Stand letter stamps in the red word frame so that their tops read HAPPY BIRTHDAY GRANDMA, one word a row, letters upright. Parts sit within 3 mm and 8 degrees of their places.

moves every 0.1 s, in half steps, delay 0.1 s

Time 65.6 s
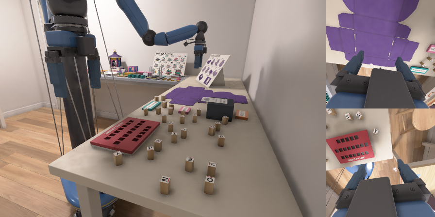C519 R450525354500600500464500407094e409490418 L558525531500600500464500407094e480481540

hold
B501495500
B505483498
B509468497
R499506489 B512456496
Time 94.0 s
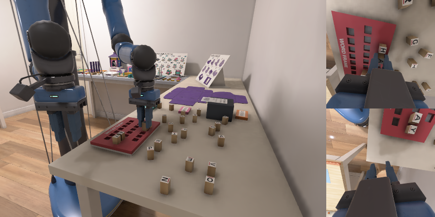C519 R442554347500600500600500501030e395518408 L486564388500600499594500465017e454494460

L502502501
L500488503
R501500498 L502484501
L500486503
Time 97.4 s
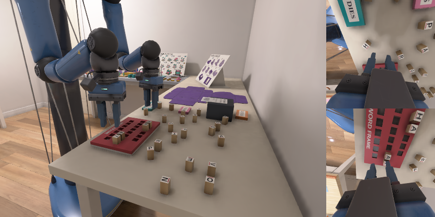C519 R466555375500600500600500501030e399518412 L489558435500600499578499437030e443516498

R587498597 L509502633503528500500
R585500599 L507502635502528501500
R585502599 L507502635500528500500
R585508596 L507506635501528498500
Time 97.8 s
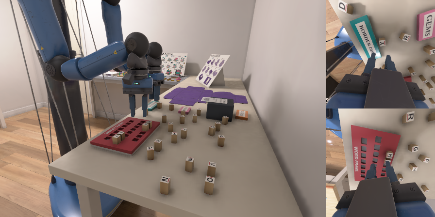C519 R485555396500600500600500501030e410516413 L491558464500600499563499422030e432519515

R582514594 L507508629503526500500
R573522582 L506512613503524500500
R558526565 L506516590503520500500
R537522541 L504514556503512500500
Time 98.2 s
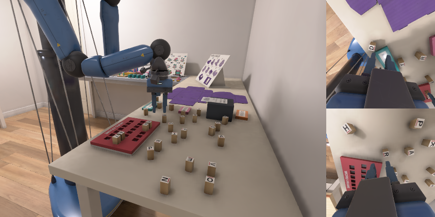C519 R501560414500600500600500501030e422512417 L492561488500600499548499412030e421519521

R518516519 L502510527
R508508506 L500506510501502498500
hold
L500498500500500500500
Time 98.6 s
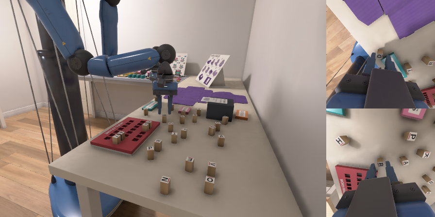C519 R503562417500600500600500501030e424512418 L493562492500600500546500411030e420519521

hold
L502500501
hold
hold
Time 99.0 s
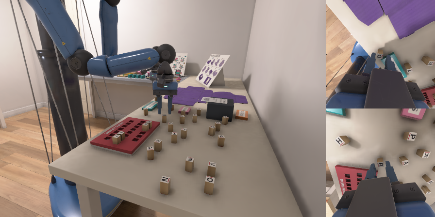C519 R503562417500600500600500501030e424512418 L493562492500600500546500411030e420519521

hold
R500514500
R499526502
R499528502499502502500
R500522500
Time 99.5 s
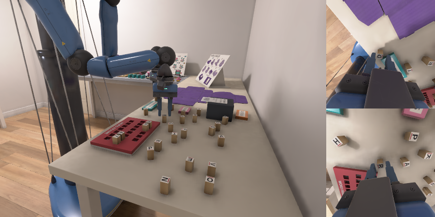C519 R503565417500600500600500501030e424512418 L493562492500600500546500411030e420519521

R500512500
hold
hold
hold
R500500500500500500470
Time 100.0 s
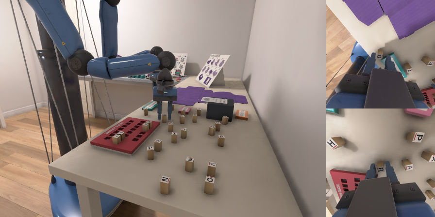C519 R503568417500600500600500500030e424512418 L493562492500600500546500411030e420519521

hold
hold
hold
hold
hold
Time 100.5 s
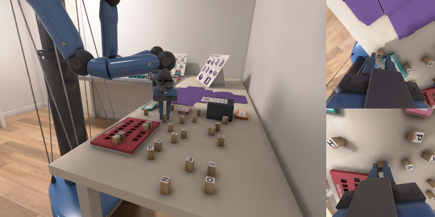C519 R503568417500600500600500500017e424512418 L493562492500600500546500411030e420519521

R498486499
R498460499
R490446497500502500500
R475450490500506500500
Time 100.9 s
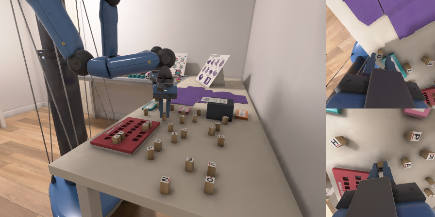C519 R503564417500600500600500500017e424512418 L493562492500600500546500411030e420519521

R450462479500514500500
R426474468500522500500
R407486461500528500500
R396496455500530500500
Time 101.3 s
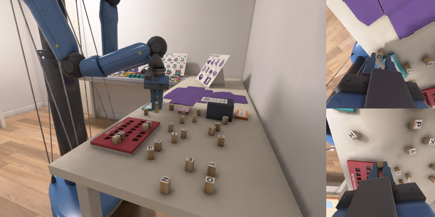C519 R490555412501600500599499487017e410516416 L493562492500600500546500411030e420519521

R402504457499528502500
R417508466499524502500
R441508475499518502500
R468506486500510503500
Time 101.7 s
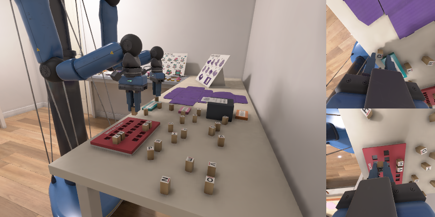C519 R470555403501600500595499468017e394519417 L493562492500600500546500411030e420519521

R486504495
R494502498500502500500
R498500499
hold
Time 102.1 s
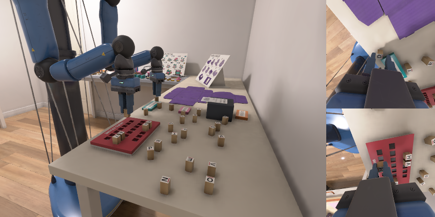C519 R467556402500600500594500465017e392519417 L493562492500600500546500411030e420519521

hold
hold
hold
hold
R502514501 L499508502
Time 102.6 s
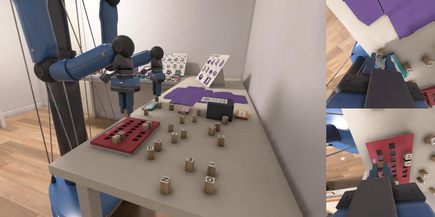C519 R467556402500600500594500465017e392519417 L493562492500600500546500411030e420519521

R503530502 L498518503
R502534501 L498520503
R500532500 L500518500
R499528502 L500516500
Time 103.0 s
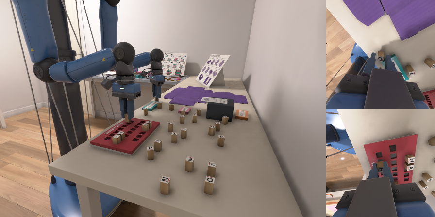C519 R468562402500600500594500465017e391519417 L493566493500600500546500411030e419519522

R499520502 L500512500
R500510500
L500502500
hold
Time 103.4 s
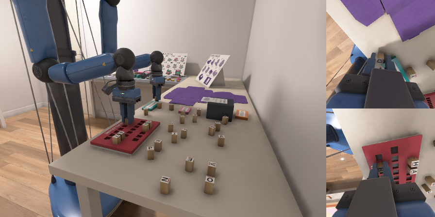C519 R468566402500600500594500465017e390519418 L493568492500600500546500411030e419519522

hold
R500500500500500500513 L500498500500500500470
hold
hold
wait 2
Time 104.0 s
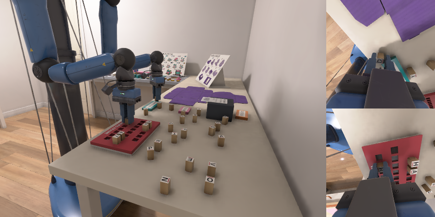C519 R468566402500600500594500465017e390519418 L493568492500600500546500411020e419519522

hold
R498496499 L497496500
R498478499 L498476499
R497458498 L498454496500502500500
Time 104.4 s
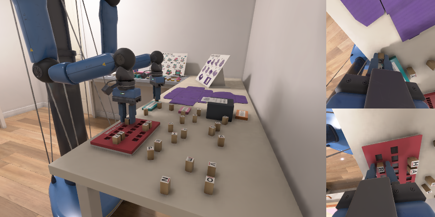C519 R468566402500600500594500465030e390519418 L493567492500600500546500411017e419519522

R492454491 L495448481500512500500
R483462482 L489454459500526500500
R472472468 L481468430502544501500
R460482454 L472482405502562501500
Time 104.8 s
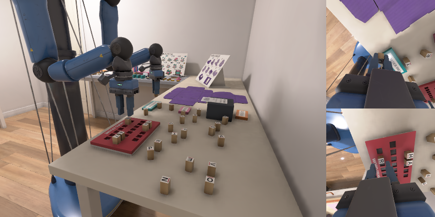C519 R466557400500600500594500465030e391519417 L491557488501600500537500407017e421519521

R450492447 L468490387499572502500
R450498444 L466498380499576502500
R448500442 L467500379499578502500
R448500443 L467500379497580500500
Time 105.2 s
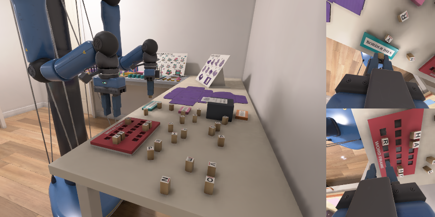C519 R454554388500600500594500465030e384519420 L483555461500600501478501402017e431519514

R448500442 L466500378497580500500
R450500444 L466500378499578502500
R450500444 L467500376499578502500
R448500442 L467500376499578502500
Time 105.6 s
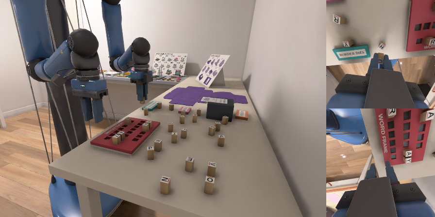C519 R444554377500600500594500465030e383519422 L477555438500600501432501427017e437518503

R448500442 L466500378500578500500
R448500442 L466500378498580499500
R450500444 L467502379497580500500
R452500445 L469502383499576502500
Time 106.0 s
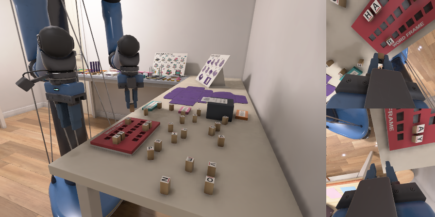C519 R433554364500600500594500465030e384519422 L469555411500600501402501478017e441512484

R457500451 L474504396499566502500
R467500462 L478506417497552500500
R480498477 L486506449497534500500
R490498490 L494504475498518499500
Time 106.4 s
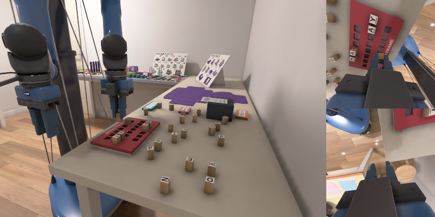C519 R423555353500600500594500465030e386519420 L462556388500600501404500528017e442501465

L499502492
L501500498
hold
hold
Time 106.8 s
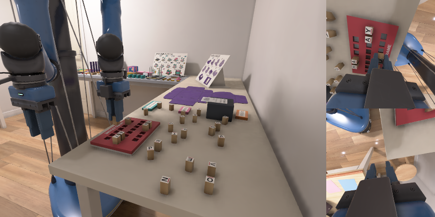C519 R422555352500600500594500465030e387519419 L462556385500600500406500535017e442499463

R498500499
hold
hold
hold
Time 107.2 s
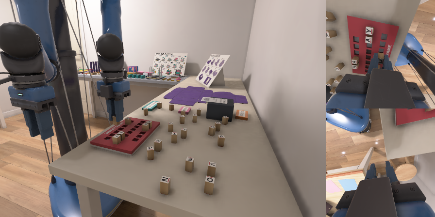C519 R422555352500600500594500465030e387519419 L462556385500600500406500535017e442499463

L498514499
L495530496
L497534498
L498530499499500502500
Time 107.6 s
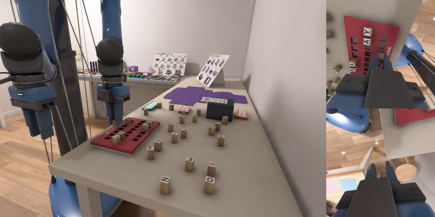C519 R422555352500600500594500465030e387519419 L461562385500600500406500535017e442499462

L500526500
L500518500
L500510500
hold
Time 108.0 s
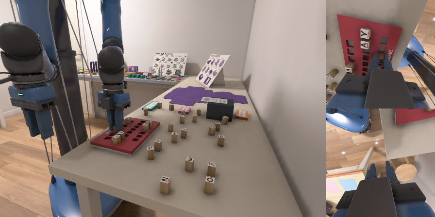C519 R422555352500600500594500465030e387519419 L461566385500600500406500535017e442499462

hold
L500500500500500500513
hold
hold
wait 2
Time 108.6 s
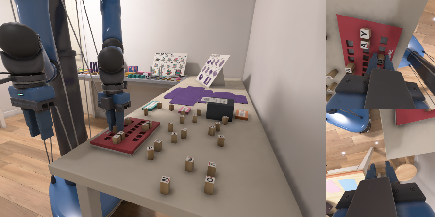C519 R422555352500600500594500465030e387519419 L461566385500600500406500535029e442499462

hold
R502498504 L499488502
R504498508 L500468503
R514500521500506500500 L508456509500496500500
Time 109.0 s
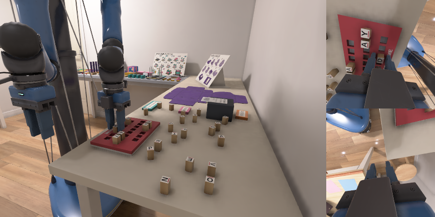C519 R422554352500600500594500465030e386519420 L461563385500600500406500535030e442499462

R530500543500512500500 L520458523500488500500
R544500564500518500500 L540468546500476500500
R555500580500522500500 L562478570500464500500
R560498589500526500500 L576488589502454501500
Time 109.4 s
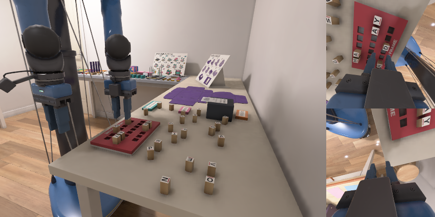C519 R430555363500600500589500455030e384519423 L468556392500600499402500522030e443502467

R563498592500526500500 L584496598502450501500
R563500592501526498500 L587500597501448498500
R563500592501528498500 L587502597501448498500
R563500592501528498500 L587502600500448500500
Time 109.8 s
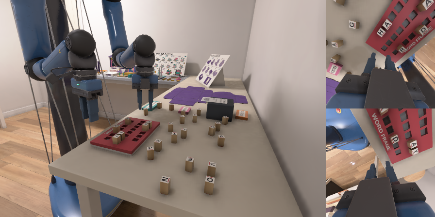C519 R444554383500600499578500438030e379519424 L487555413500600499401500484030e448509481

R563500592501526498500 L587500600500448500500
R565500593503526500500 L588500598503448500500
R565500593503526500500 L588500598503448500500
R566500591501526498500 L588500598501448498500
